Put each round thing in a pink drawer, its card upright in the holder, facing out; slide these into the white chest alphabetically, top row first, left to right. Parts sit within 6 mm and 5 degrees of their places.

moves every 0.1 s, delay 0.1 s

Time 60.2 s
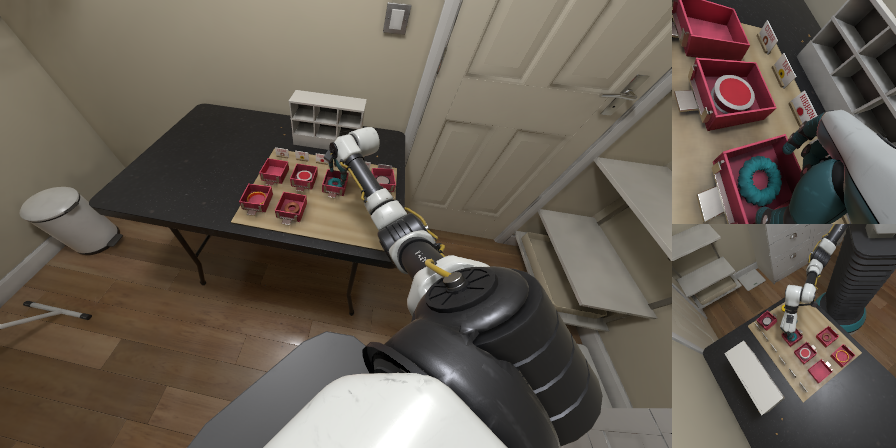C552 R509641419500600501453499588042t516508624i515585626m506544564r490542557l478542552e544604322 E460549

R522496483500518500500t499498500i500502500m500500506r500500503l500499502
R523500482500519500500m500501504r500500502l500500502
R522500482500519500500
R522500482500520500500r500500502l500500502
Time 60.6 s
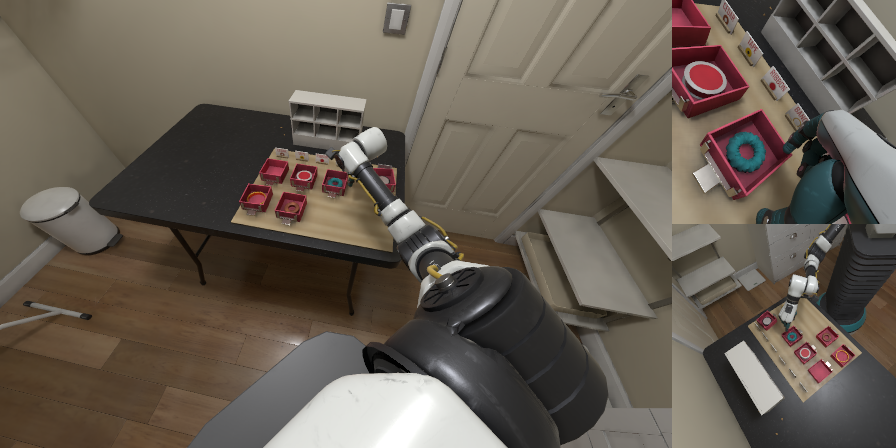C552 R518638413500600501477499597043t515507624i515587626m506543573r490541562l478539556e555607316 E460549

R522500482499520500500m500500501r500500502
R522500482499519500500l500500502
R522500482500519500500r500500502
R522500483500519500500l501500502
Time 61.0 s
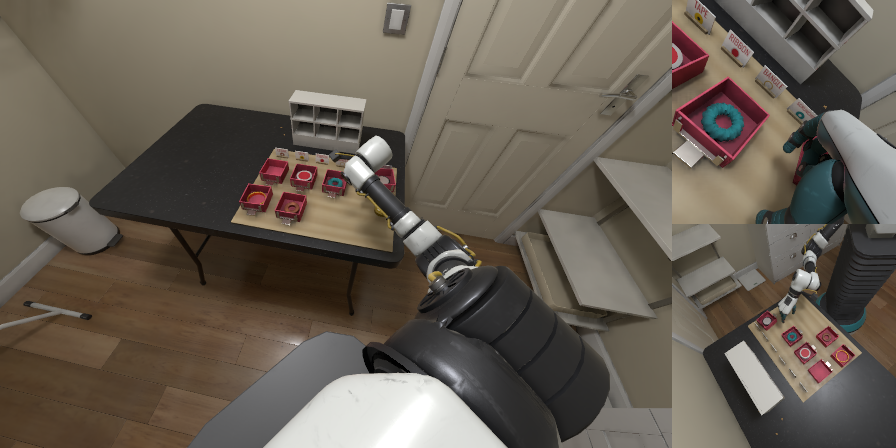C552 R528639405500600501507499600044t515506624i515587626m506544574r490541564l478539558e565608310 E460549

R522499483500519500500
R522499482500519500500
R523500482499520500500
R523500483499519500500
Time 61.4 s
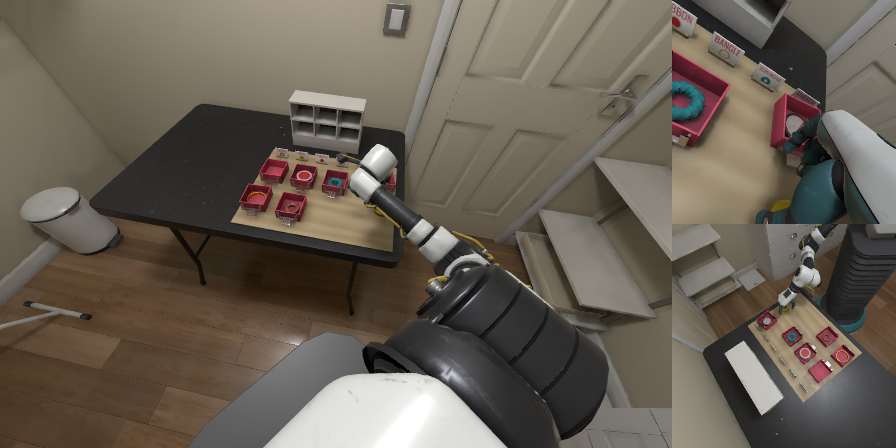C552 R538640398500600501536499593044t515506624i515587626m506544574r490541566l479539560e573606307 E460549

R521500483499518500500
R519500484500517500500
R514499488500513499500
R507499494499506499500
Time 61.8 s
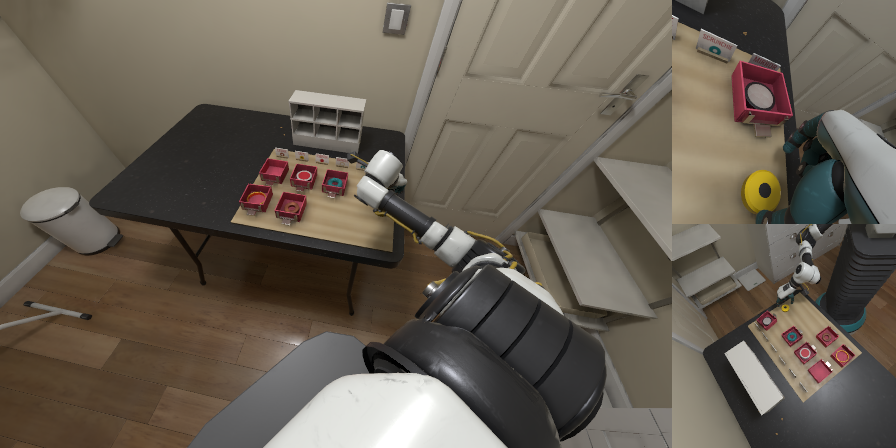C552 R547640391500600501560499580044t515506624i515587626m506544574r490541566l479539560e580602305 E460549

R501498498
hold
hold
hold
hold
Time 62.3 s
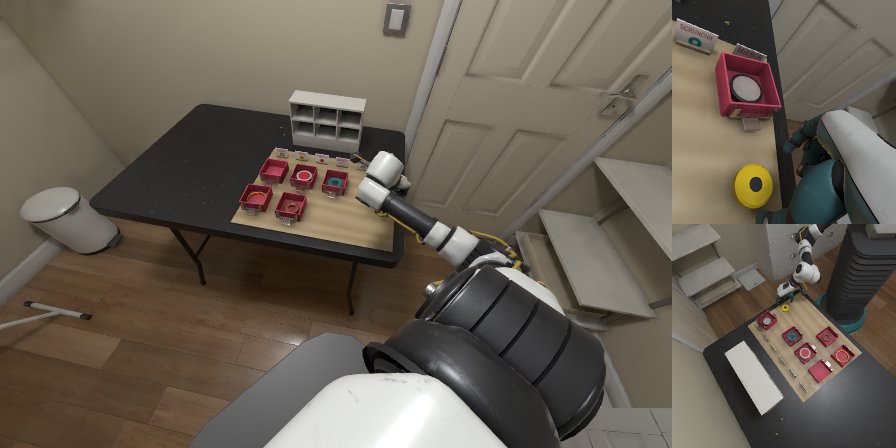C552 R549640389500600500565500576044t515506624i515587626m506544574r490541566l479539560e581601305 E460549

R499499500
hold
hold
hold
R499507499
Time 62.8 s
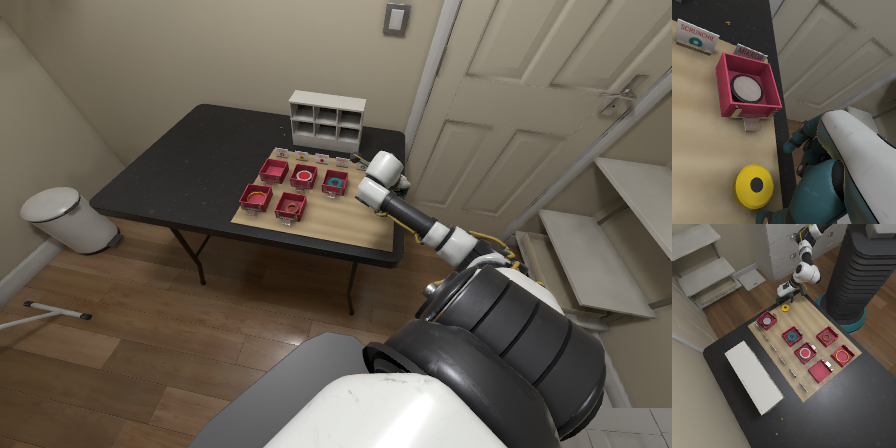C552 R549641390501600500564500576044t515506624i515587626m506544574r490541566l479539560e581602305 E460549

R498517499500501501500
R498523499
R499524499
R499520499
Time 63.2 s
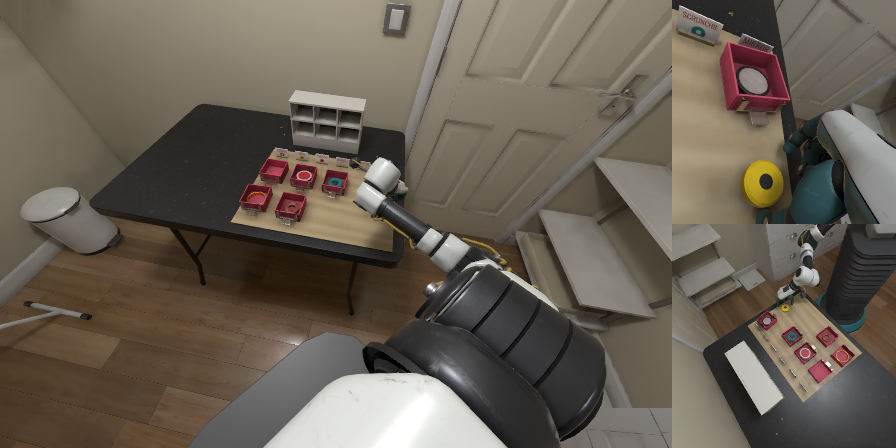C552 R549647390500600500565500576044t515506624i515587626m506544574r490541566l479539560e577606302 E460549

R499513499
R500506499
R500501499
hold
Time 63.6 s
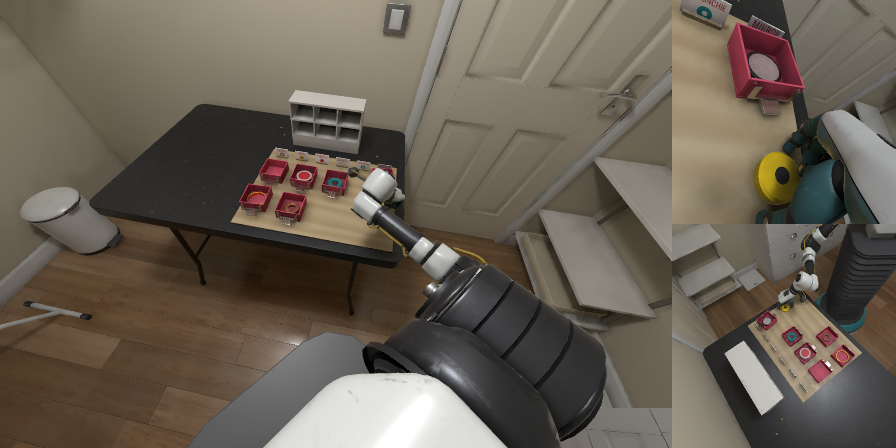C552 R549654390500600500565500576044t515506624i515587626m506544574r490541566l479539560e574610300 E460549

Rt500505500i500495500
Rt500511500i500489500
Rt500511500
Rt500510500i500489500
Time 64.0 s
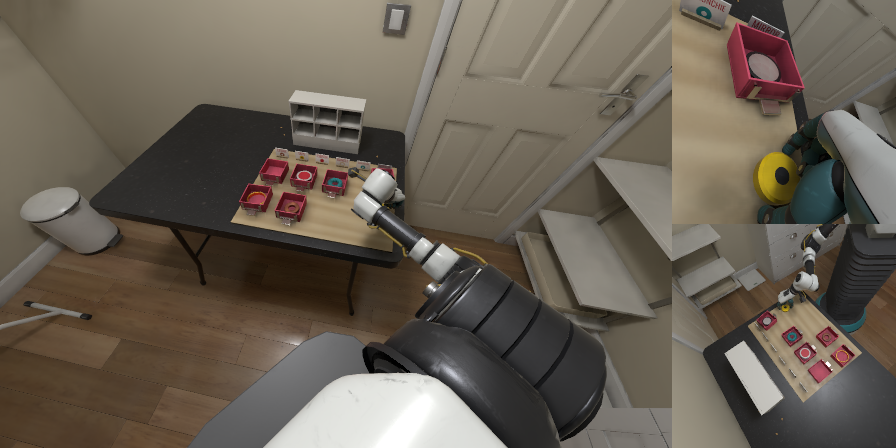C552 R549654390500600500565500576035t515512625i515581626m506544574r490541566l479539560e574610300 E460549

Rt501500500i500498500
Rt501503499i501494499m500500498r500500499l500500499
Rt501508499i502490498m500500497r500500497l500500497
Rt500510499
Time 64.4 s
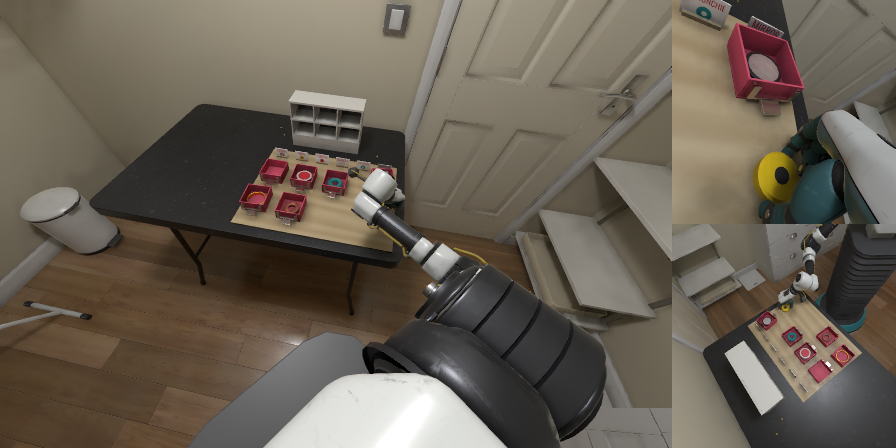C552 R549654390500600500565500576031t516514624i515578625m506544573r490541565l479539559e574610300 E460549

Rt500513498i501488498m500500497r500500497
Rm500500497r500500497l501501498
Rm500500497l501501498
Rm500500497r500500497l501501498
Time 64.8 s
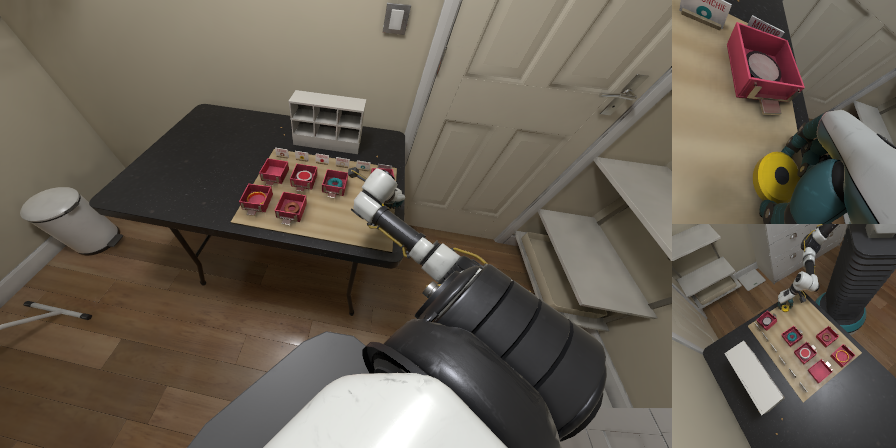C552 R549654390500600500565500576030t515515624i515577625m506544569r490541561l479540556e574610300 E460549

Rm500500497r500500497l500500498
hold
R499496499m500500497r499501497l500500498
R496487500
R489478502500501500500
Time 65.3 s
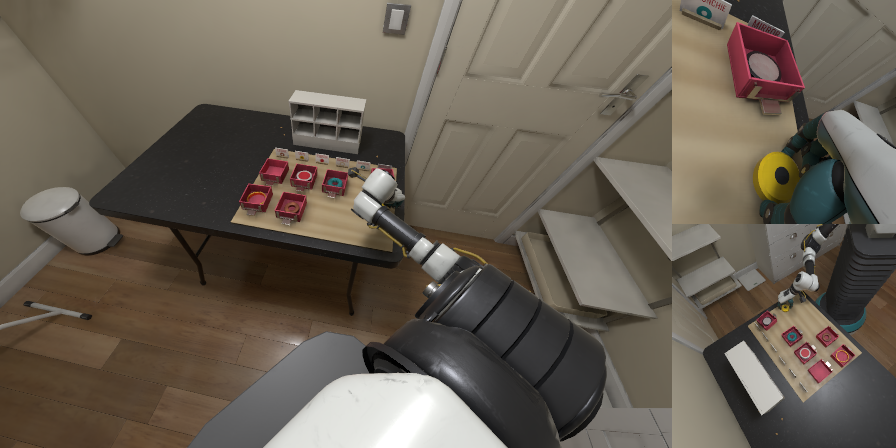C552 R549654390500600500565500576030t515515624i515577625m506544566r490541558l479540553e574610300 E460549

R473479505500503499500m500501498r500501499l500501499
R457486507500505499500
R448490509500506500500
R446491509500506500500
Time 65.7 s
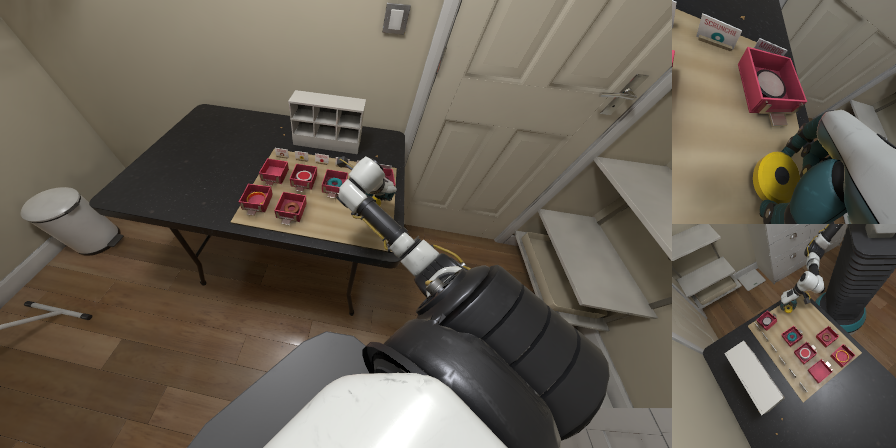C552 R538647392500600500568500573030t515515624i515577625m506545563r490542557l478541552e559615304 E460549

R448492509500506499500
R448491508500507500500
R449491508500506500500
R450491508501506500500
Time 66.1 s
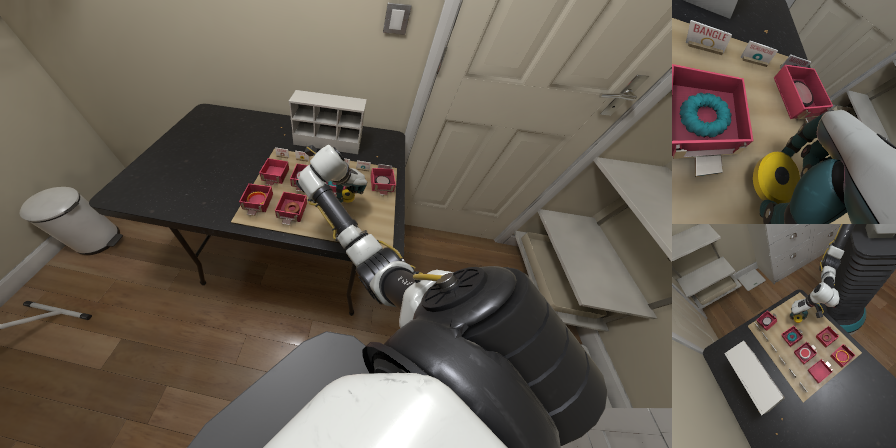C552 R515644396500600499575500566030t515515624i515577625m506545563r490542556l478541552e529617309 E460549

R460492506501505500500
R471494504500503500500
R486496502
R496497500
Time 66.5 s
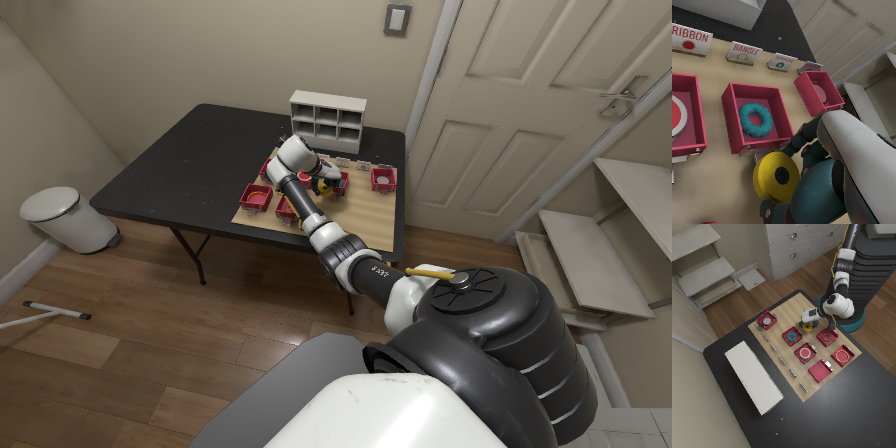C552 R498641400501600499580500560030t515515624i515577625m506545563r490542556l478541552e510609313 E460549

R500498499501500500500
hold
R500498498
hold
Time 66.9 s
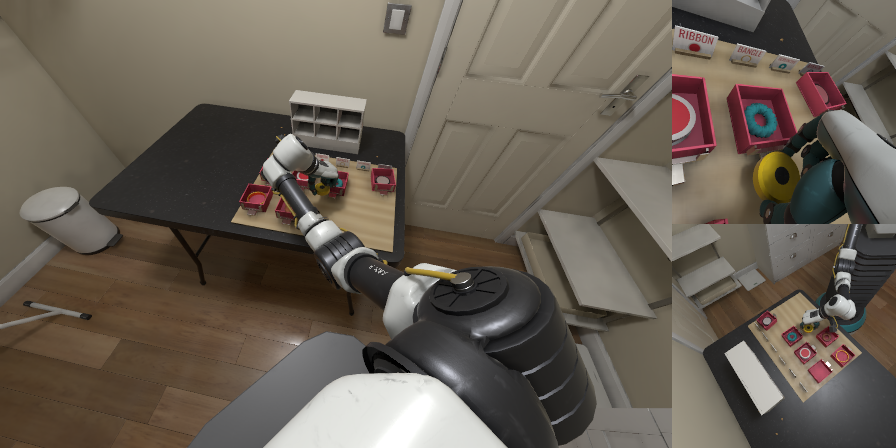C552 R496641400501600500580500560030t515515624i515577625m506545563r490542556l478541552e509609313 E460549

B504501500
B511503500
B518504500
B525506500
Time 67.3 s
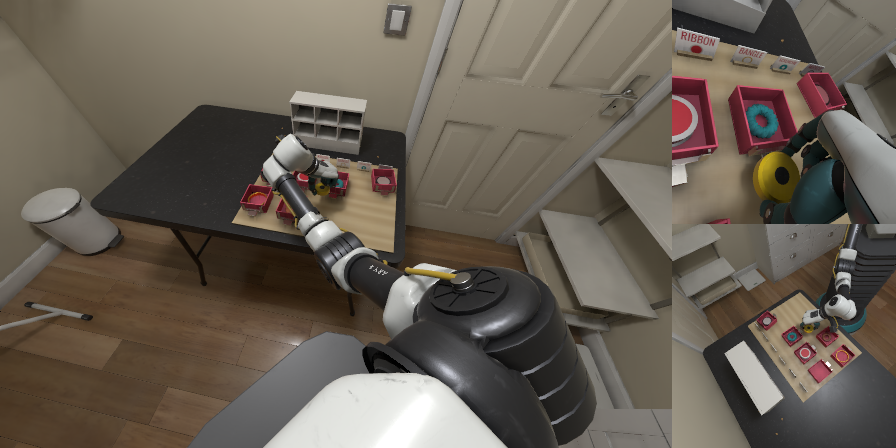C552 R496641400500600500580500560030t515515624i515577625m506545563r490542556l478541552e508609314 E460549

B532508500
B537509500
B541510500
B544511500
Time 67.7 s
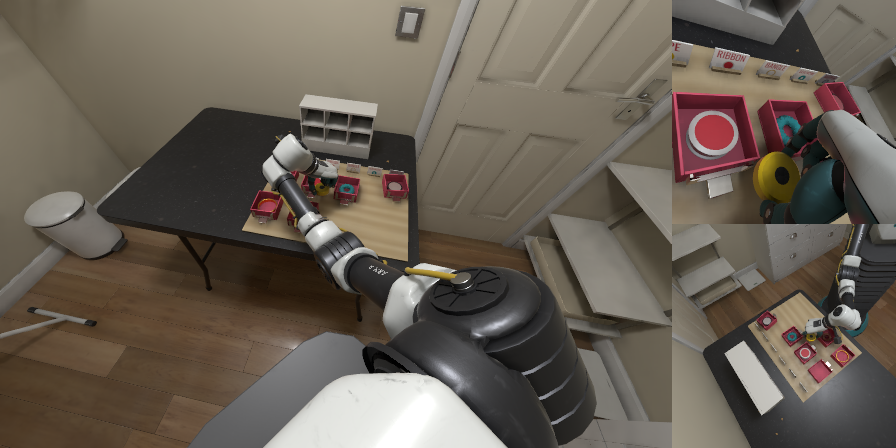C552 R496641400500600500580500560030t515515624i515577625m506545563r490542556l478541552e509609313 E460549

B545511499
B545510499
B545510500
B541510500
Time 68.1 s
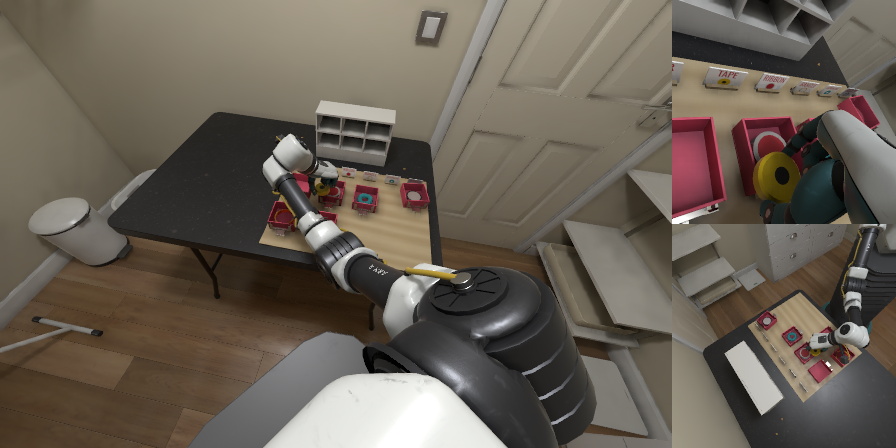C552 R496641400501600500580500560030t515515624i515577625m506545563r490542556l478541552e509609313 E460549

B537510500
B533508500
B527506500
B519505500
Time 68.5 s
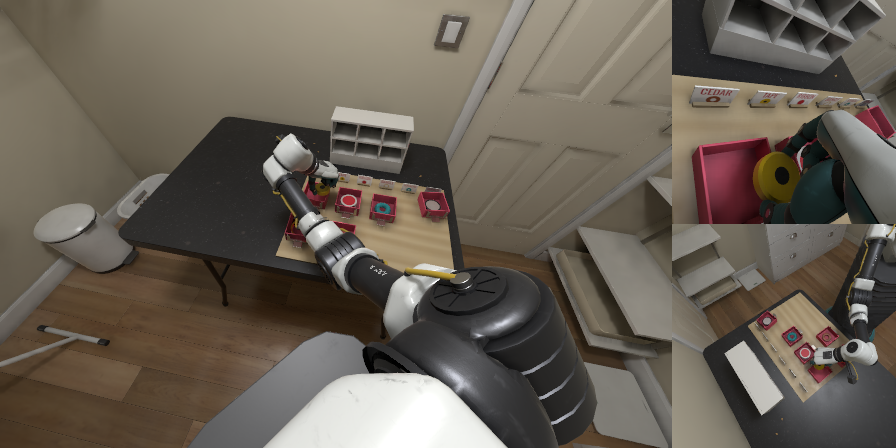C552 R497641400501600500580500560030t515515624i515577625m506545563r490542556l478541552e510609312 E460549

B512503500
hold
hold
hold
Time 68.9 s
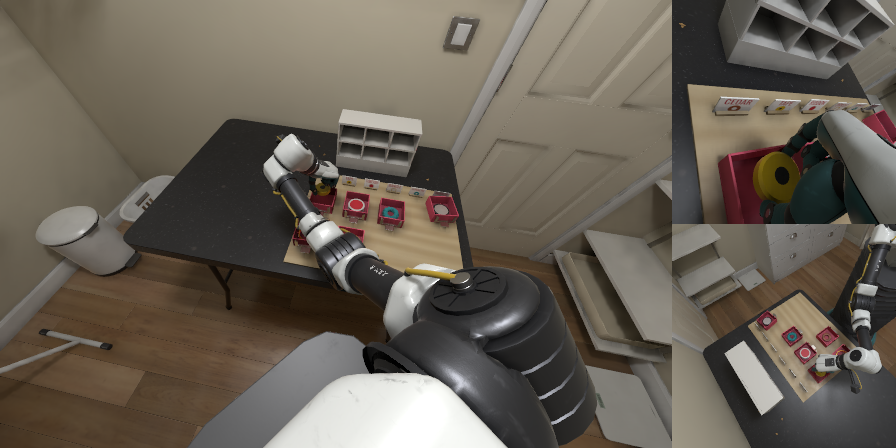C552 R497641399501600500580500560030t515515624i515577625m506545563r490542556l478541552e510609312 E460549

hold
hold
R498506497
R499514495
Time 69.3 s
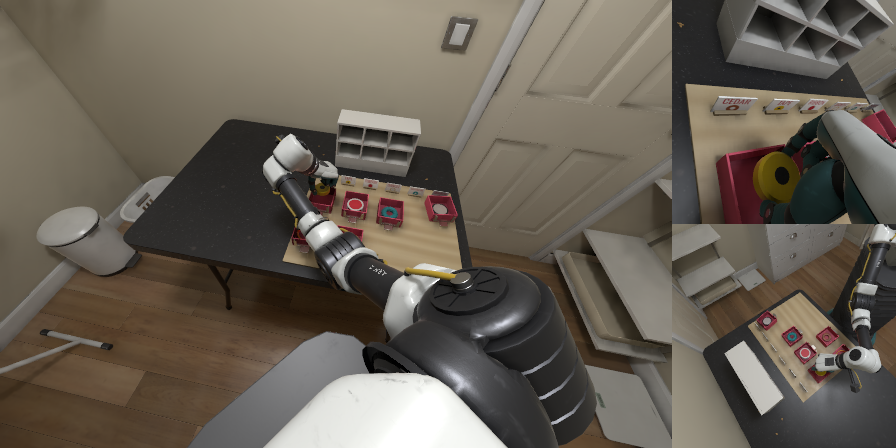C552 R496641400501600500580500560030t515515624i515577625m506545563r490542556l478541552e509609313 E460549

R500520495
R500521497
R500517498
R500512499
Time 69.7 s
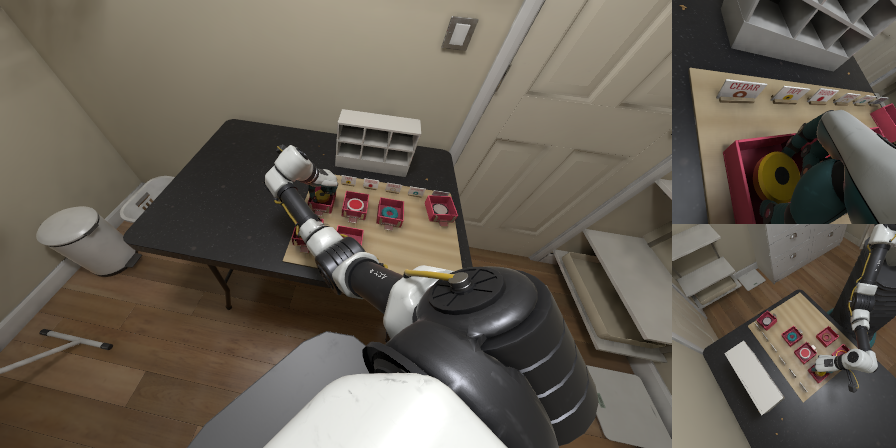C552 R496649399501600500580500560030t515515624i515577625m506545563r490542556l478541552e510611311 E460549

R499505499
hold
R500498499
hold
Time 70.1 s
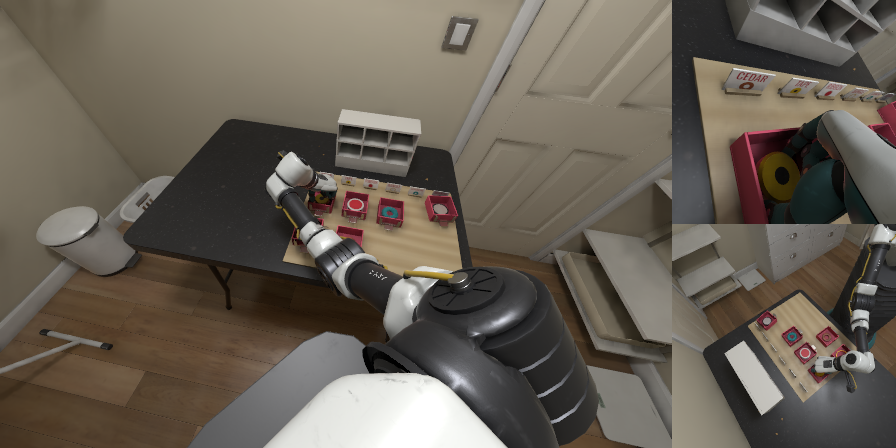C552 R496653399501600500580500560030t515515624i515577625m506545563r490542556l478541552e510611310 E460549

hold
hold
Rt500506500i500494500
Rt501500500i500499500
Rt500498500i500502500
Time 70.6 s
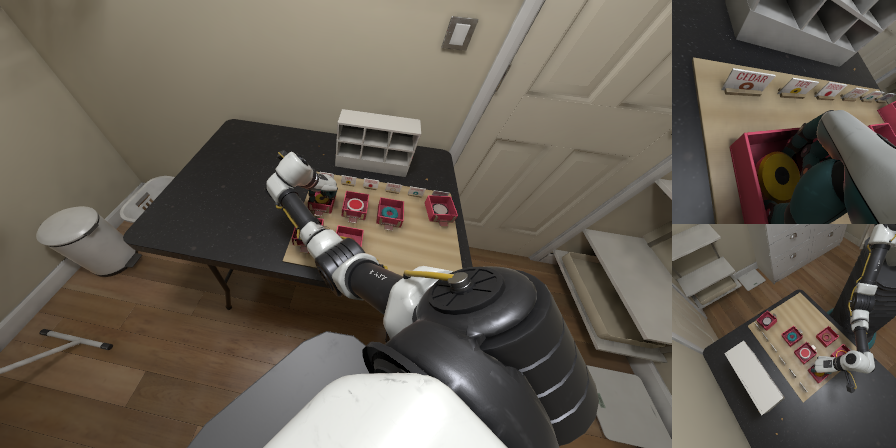C552 R496653399501600500580500560031t515515624i515577625m506545563r490542556l478541552e510611310 E460549

Rt500497500i500503500
Ri500503500
hold
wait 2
R500494498
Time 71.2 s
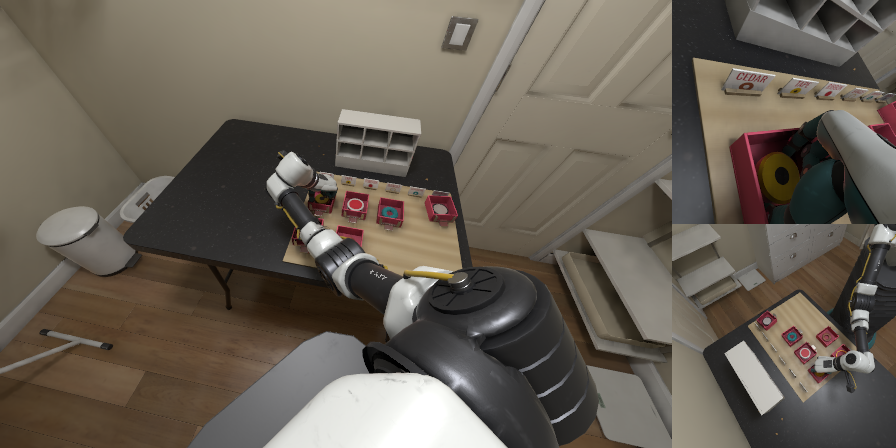C552 R496653399501600500580500560036t515512624i515581625m506545563r490542556l478541552e510611310 E460549

R500487499
R500478499m500499505r500500503l500499503
R499471499i500501500m500499506r500499504
R499471499m500500506r500497505
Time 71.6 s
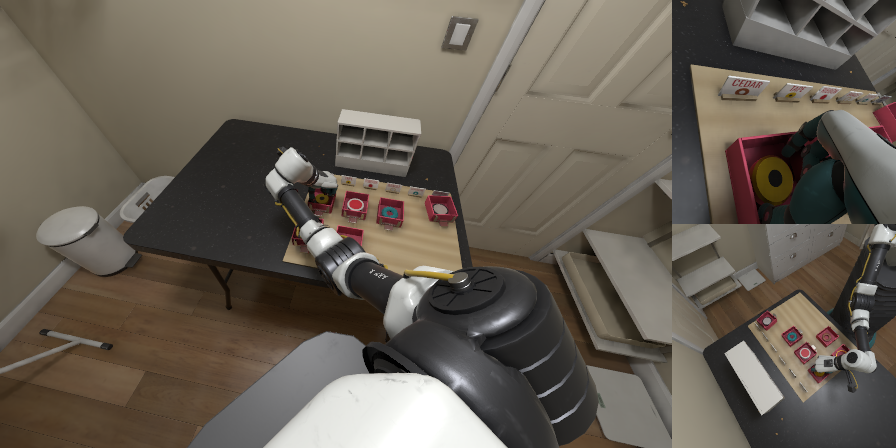C552 R496647399500600500580500560036t515512624i515581625m506544565r490542558l478541553e509610311 E460549

R500476499m500500506r500499505l501498503
R500484499m500500505r500500504l501498503
Rm500499504r500501503l501499503
Rm500500502r500500502
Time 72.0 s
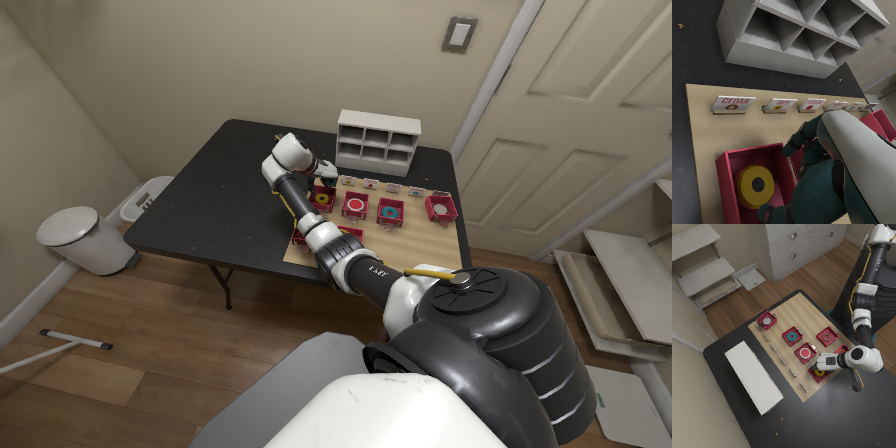C552 R496639399500600500580500560036t515512624i515582625m506544572r490540563l479539556e509609312 E460549

Rr500500502l500500502
Rm500500501
Rt500499500i501502500
Rt500494501i502508501m499501512
Rt500486501i505516501m498514535
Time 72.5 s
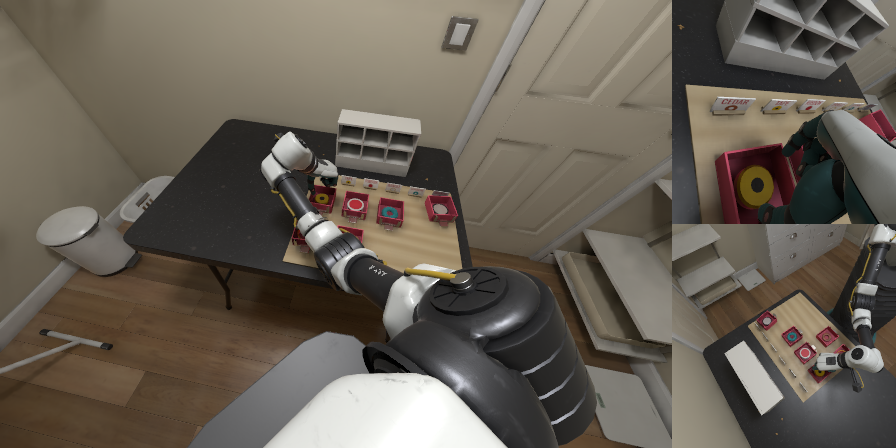C552 R496639399501600500580500560036t515512624i515582625m506543574r490540566l479539559e509609312 E460549

Rt500480499i505517500m499537547
Rt500482498i506516498m501558538
Ri505509498m502545518
Rm501527503
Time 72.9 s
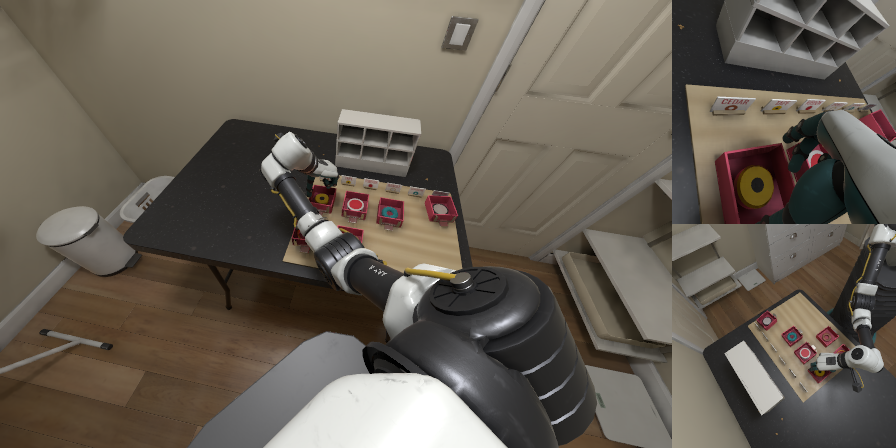C552 R496639399501600500580500560081t515493624i521601626m505576622r490540566l479539559e509609312 E460549

Rm500512499
hold
hold
hold
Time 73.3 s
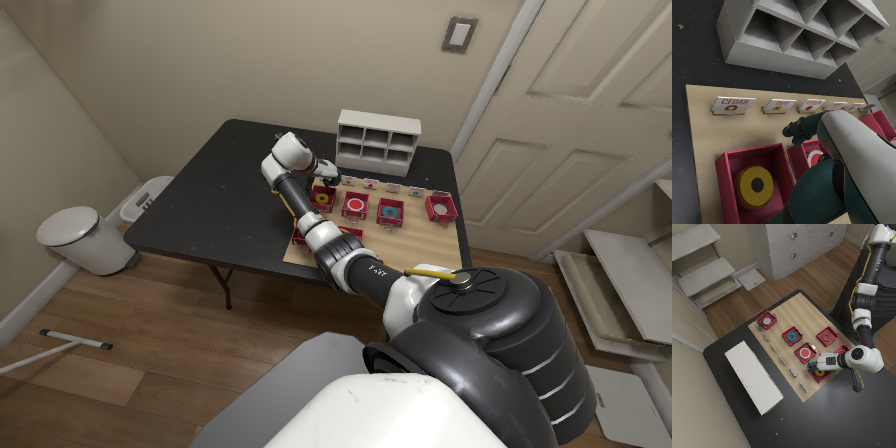C552 R496639399501600500580500560096t515488623i524606624m506605625r490540566l479539559e509609312 E460549

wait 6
R507498506500494500500t500513501i500489501m500491500
R514498513500488500500t500516501i500485501m500488500
R519498517500485500500t500515501i500486500m500488500
R519498519500483501500t500512500i500489500m500488500
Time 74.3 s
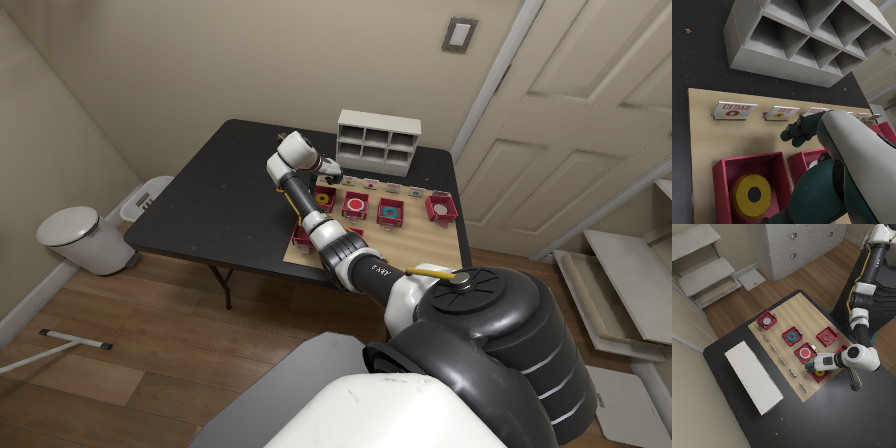C552 R499639402501600500574500567084t515498624i524596626m506599625r490540566l479539559e513610313 E460549

R519498519500483501500t500514500i500488500m500488500
R520498519500483500500t500514500i500487500m500488500
R520497519501483500500t500512500i500488500m500488500
R520498519501483500500t500510500i500488500m500488500
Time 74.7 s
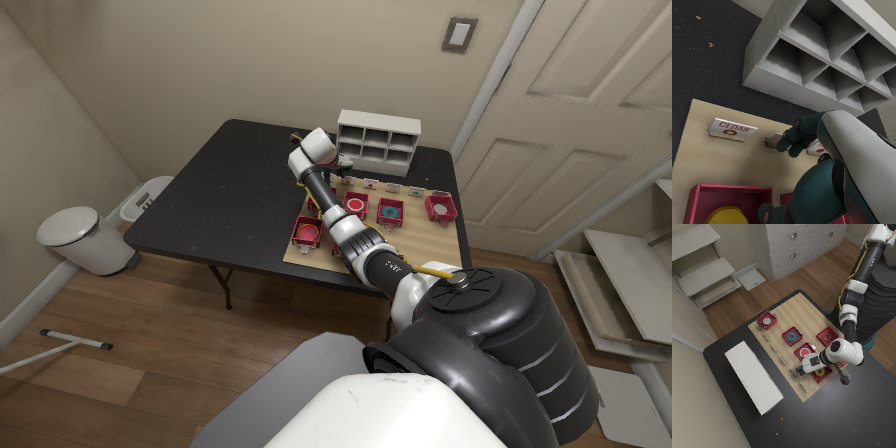C552 R507639411500600499555501584053t515514624i524580625m506584625r490540566l479539559e523609317 E460549

R520498519501483501500t500509500i500488500m500488500
R520498519500483501500t500509500i500489500m500488500
R518498517500485500500t500509500i500495500m500489500
R515498514501487500500t500503500i500496500m500495500
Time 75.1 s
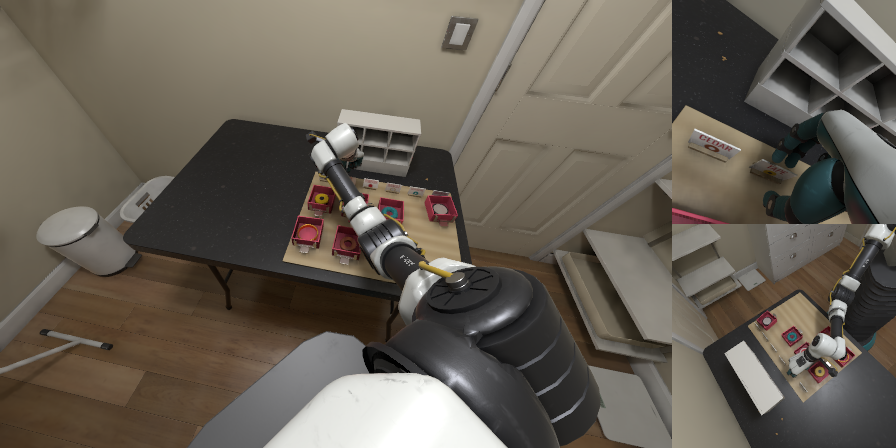C552 R516639420500600499531501595028t515525625i524566625m506570625r490540566l479539559e533606321 E460549

R509497507501492500500t500501500i500499500
R503497501t500503499i499496499m500498499r500500499
Rt500502500i500499500m500498500r499500500
Rt500504499i500498499m500498499r500500499
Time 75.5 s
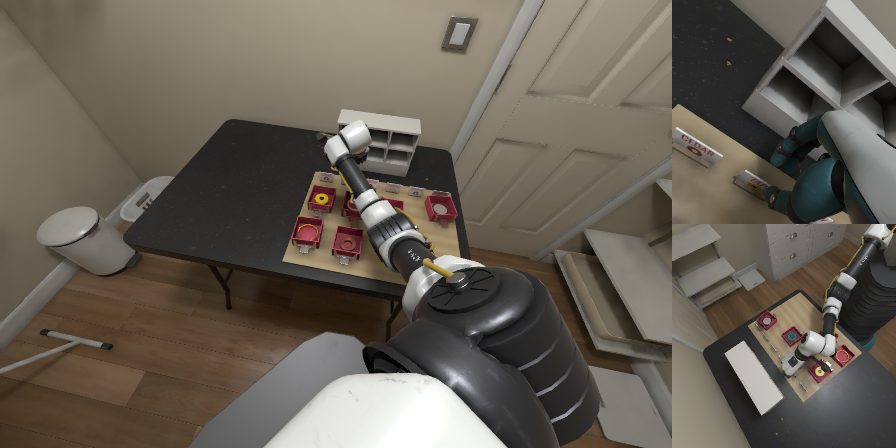C552 R520639424500600499519501598019t515530624i524562625m506564625r490540566l479539559e537604323 E460549

R499500498t501507498i500497499m500497499r500500498l500501498
R500508498t500499500i500501500m501500500r500500501l500500501
R501517498501500500500t500498501m500501501r500500501l500500501
R501518498
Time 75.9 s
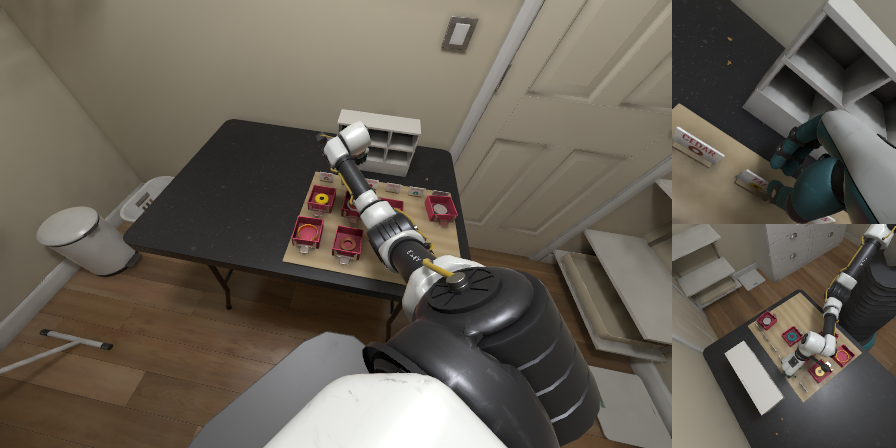C552 R520641424500600499519501598010t516535623i524560624m506561624r490540565l478539558e537605323 E460549

R500514498
R500507498
hold
hold
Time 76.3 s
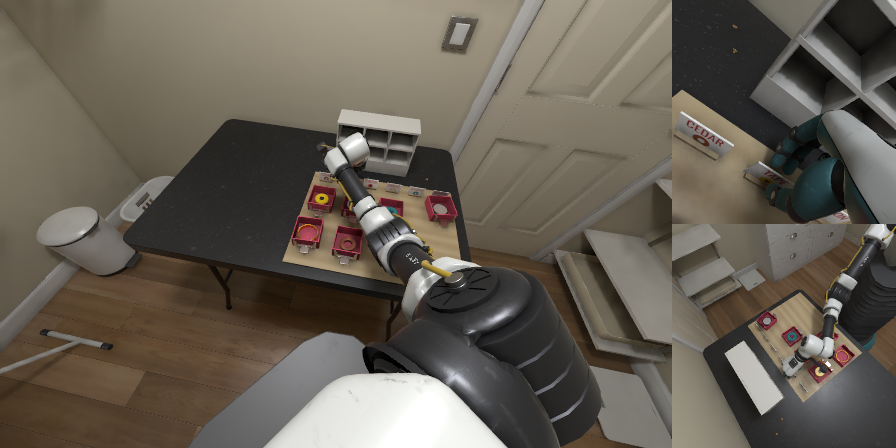C552 R520648424500600500519500598016t515531625i524562625m506562625r490540566l478539560e536606321 E460549

Rt500506500i500496500m500495500
hold
Rt500506500i500496500m500495500
Rt500505500i500496500m500495500
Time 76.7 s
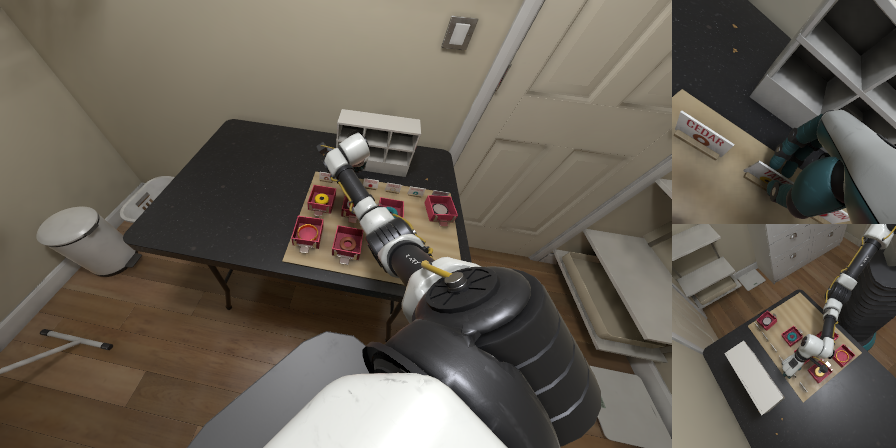C552 R520648424500600500519500598008t515536625i524559625m506558625r490540566l478539560e536606321 E460549

Rt500505500i500496500m500495500
Rt500505500i500495500m500495500
Ri500495500m500495500
Rt500502499m500499499
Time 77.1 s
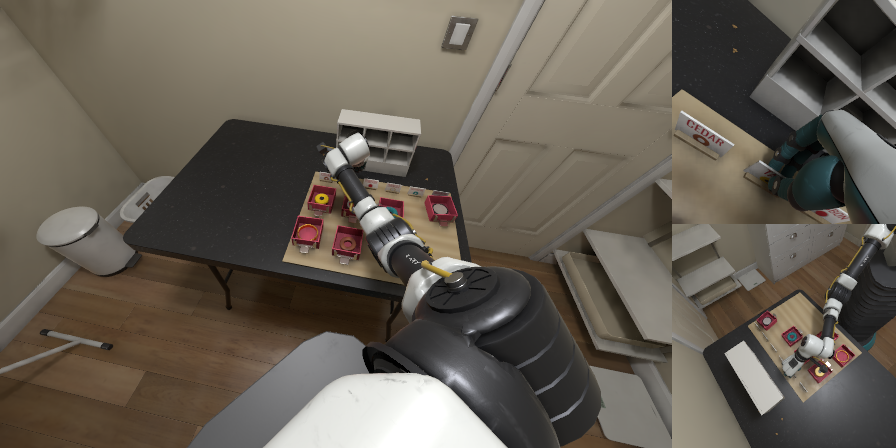C552 R520648424500600500519500598000t515540625i524555626m506554626r490540566l478539560e536606321 E460549

Rt500507497i499499499m500497498r500500499l501500499
Rt501512495i499498498m500496497r500500497l501500497
Rt501512496
Rt501510497i499497499r500500497
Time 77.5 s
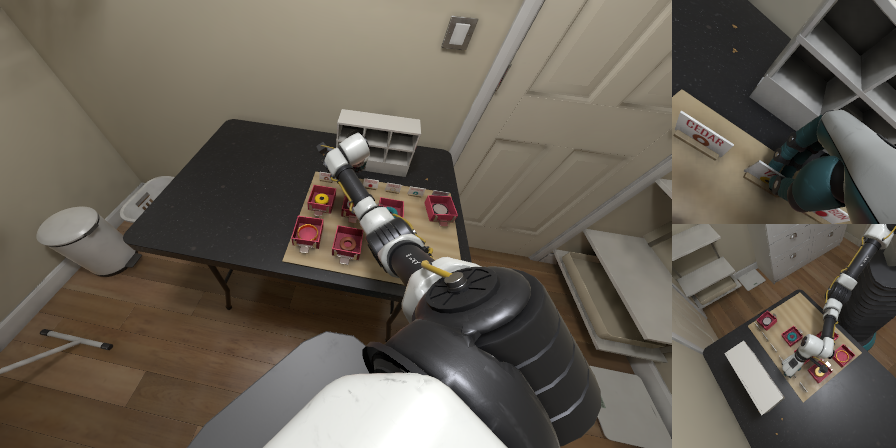C552 R521648424500600500519500598000t515541624i524554625m506554626r490540564l479539558e536606321 E460549

Ri499496499r500500497l501501497
hold
R500497498
Rr500500497l500500498
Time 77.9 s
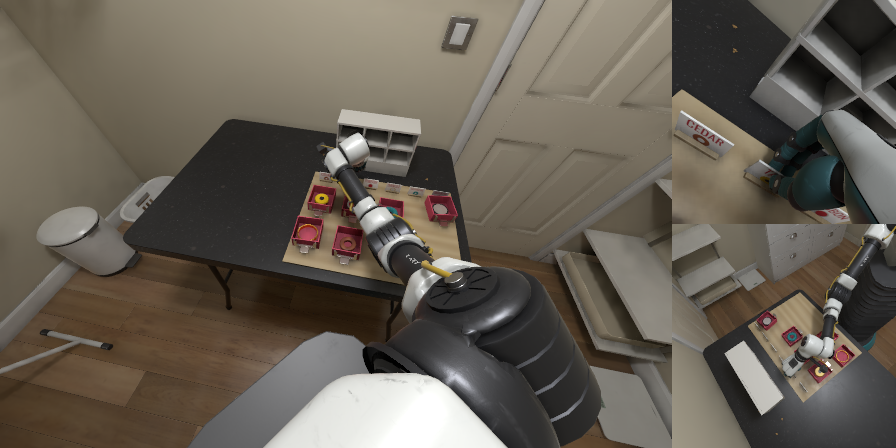C552 R520648424500600500519500598000t515541624i524554625m507554626r490540561l479540555e536606321 E460549

hold
hold
R499487498t501509497r500501498l500501498
R497476495
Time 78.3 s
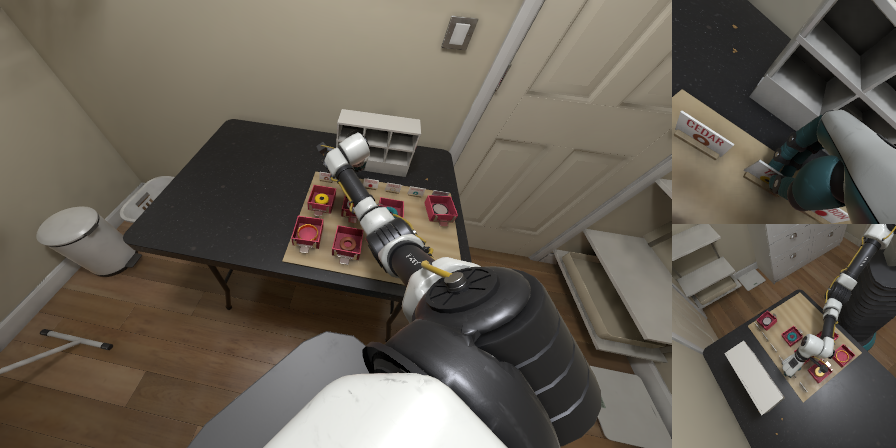C552 R520647423500600500519500598000t515541624i524554625m507554626r490540559l479540553e536606321 E460549

R489473484
R481477472r499501499l500501499
R475483464
R472488460
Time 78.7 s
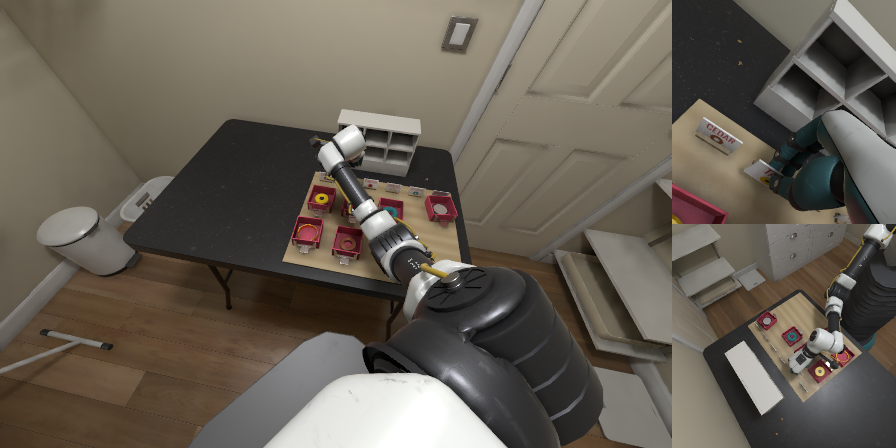C552 R515637415500600501519499598000t515541624i524554625m507554626r490541557l479541551e538609318 E460549

R470491459r500501499
R471491460
R472491460
R473491462
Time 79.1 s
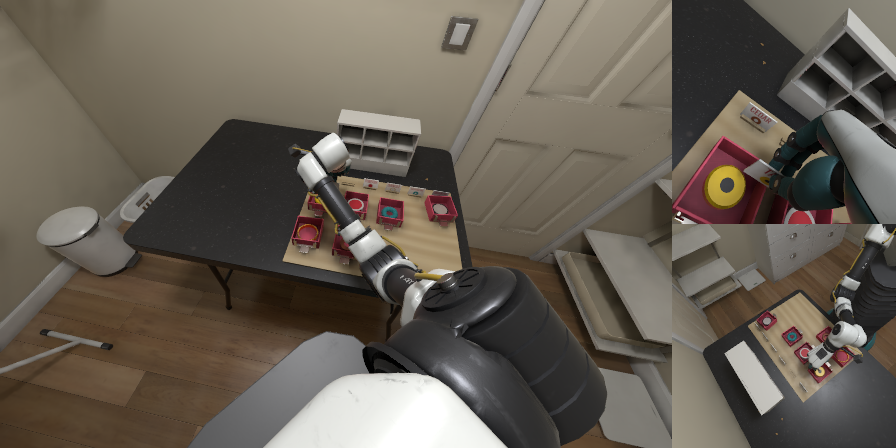C552 R502634399500600501519499598000t515541624i524554625m507554626r490542556l478541551e534616309 E460549

R477493468
R484494477
R492496488
hold
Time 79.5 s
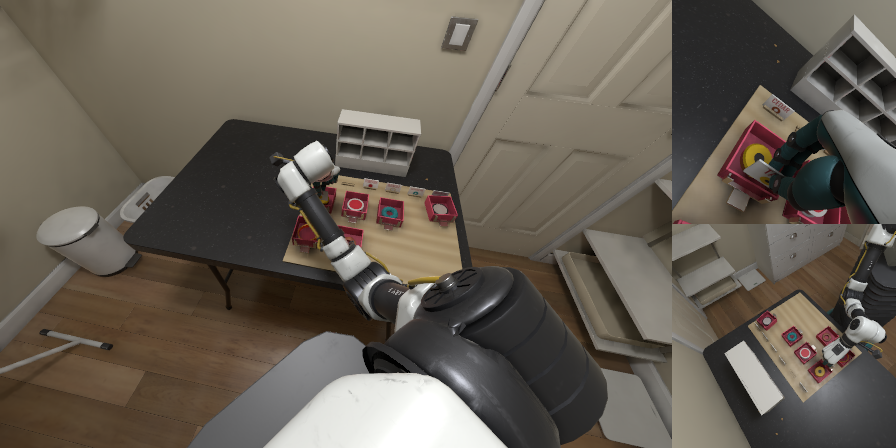C552 R494631387500600501519499598000t515541624i524554625m507554626r490542556l478541551e525621302 E460549

hold
hold
R499505498500498501500
R499512498500497501500
